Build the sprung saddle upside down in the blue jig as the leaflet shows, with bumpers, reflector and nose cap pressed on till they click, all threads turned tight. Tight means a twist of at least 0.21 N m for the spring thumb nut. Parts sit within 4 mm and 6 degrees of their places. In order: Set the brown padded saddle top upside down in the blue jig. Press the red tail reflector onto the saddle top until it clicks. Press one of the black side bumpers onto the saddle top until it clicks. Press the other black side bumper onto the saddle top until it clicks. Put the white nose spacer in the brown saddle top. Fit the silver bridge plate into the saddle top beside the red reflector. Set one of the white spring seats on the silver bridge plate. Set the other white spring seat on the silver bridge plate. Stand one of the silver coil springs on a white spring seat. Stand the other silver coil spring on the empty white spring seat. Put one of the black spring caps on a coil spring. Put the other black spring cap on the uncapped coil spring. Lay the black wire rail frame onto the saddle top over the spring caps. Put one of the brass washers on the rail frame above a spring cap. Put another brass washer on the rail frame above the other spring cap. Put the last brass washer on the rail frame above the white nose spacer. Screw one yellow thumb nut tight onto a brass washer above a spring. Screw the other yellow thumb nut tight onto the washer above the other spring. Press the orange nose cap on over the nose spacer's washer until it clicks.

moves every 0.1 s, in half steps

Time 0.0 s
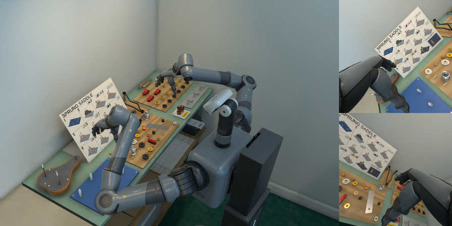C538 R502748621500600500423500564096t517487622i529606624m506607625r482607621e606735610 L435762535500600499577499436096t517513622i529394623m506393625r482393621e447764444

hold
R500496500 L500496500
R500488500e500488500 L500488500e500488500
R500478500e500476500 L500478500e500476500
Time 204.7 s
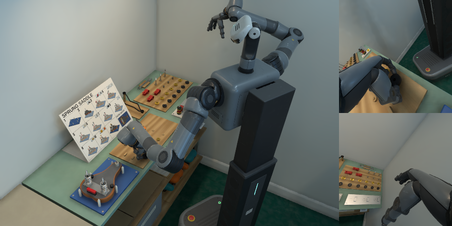C538 R573698695500600500447500585096t517487622i529606623m506607625r482607621e669685651 L476821560500600500420500440015t516476608i526433609m506456567r487459559e506746483

L494466489500498500500
L485462476500494500500m500500497r500499498
L470462458500490500500
L460464441500486500500
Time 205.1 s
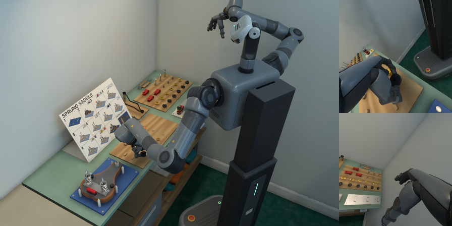C538 R574698695500600500447500585096t517487622i529606623m506607625r482607621e669685651 L473812555500600500423500436015t517476608i526433609m506456564r487458557e507742479

L454464430500484500500m500499499r500499499
L449462422500482500500
L447462423500482500500
L447460423500482498500
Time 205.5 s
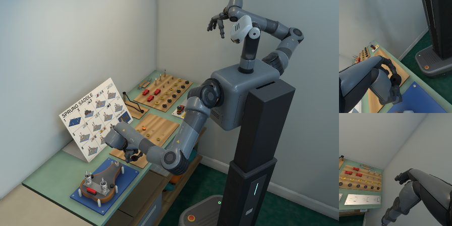C538 R573698695500600500447500585096t517487622i529606623m506607625r482607621e669685651 L462804539500600500432500427016t517476608i526433609m506455563r486457556e510736472

L447460423500482500500
L447460423500480500500
L449460422500482500500
L447460423498482500500
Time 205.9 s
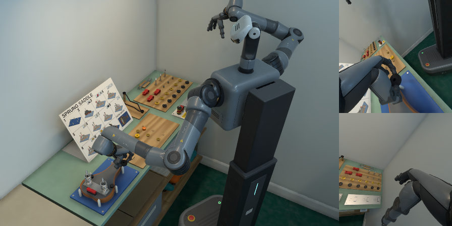C538 R573698695500600500447500585096t517487622i529606623m506607625r482607621e669685651 L450795522500600501443501418016t517476608i526433609m506455563r486457556e512732469

L447460425498482500500
L449460424500482500500
L449462424500482500500
L452464430500482500500
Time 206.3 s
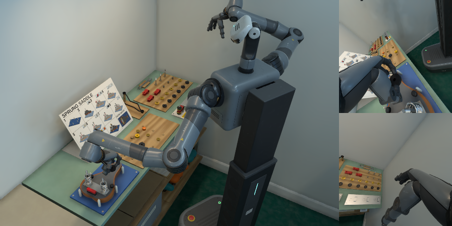C538 R573698695500600500447500585096t517487622i529606623m506607625r482607621e669685651 L439787505500600501455501411016t517476608i526433609m506455563r486457556e509728468

L457472437498484500500
L465482448498488500500e480482503
L480502470e486490504
L492516489498498502500e494500503
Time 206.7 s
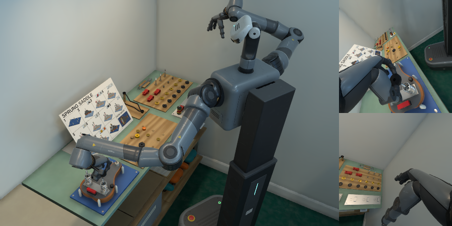C538 R573698695500600500447500585096t517487622i529606623m506607625r482607621e669685651 L431783494500600500463500407016t517476608i526433609m506455563r486457556e505726469

L497518496
L500510498
hold
hold
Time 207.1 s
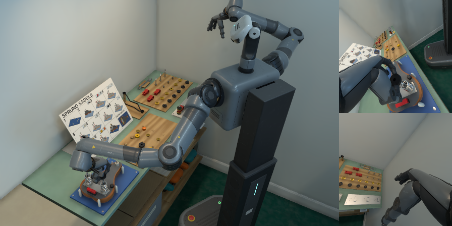C538 R573698695500600500447500585096t517487622i529606623m506607625r482607621e669685651 L431786494499600500463499407016t517476608i526433609m506455563r486457556e505726469

hold
L500506502500500498500
L500510502501500496500
L500510500
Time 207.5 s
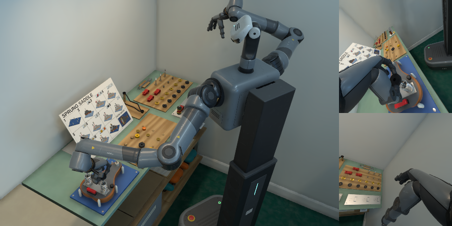C538 R573698695500600500447500585096t517487622i529606623m506607625r482607621e669685651 L431787494501600500463501407016t517476608i526433609m506455563r486457556e504727470

L500508500
L502506500
hold
hold
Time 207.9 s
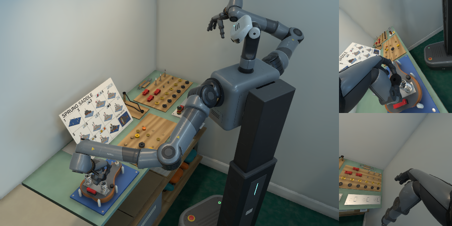C538 R574698695500600500447500585096t517487622i529606623m506607625r482607621e669685651 L431788494501600500463501407016t517476608i526433609m506455563r486457556e504727470

L500500500
hold
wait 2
L500514500
L500528500500500498500
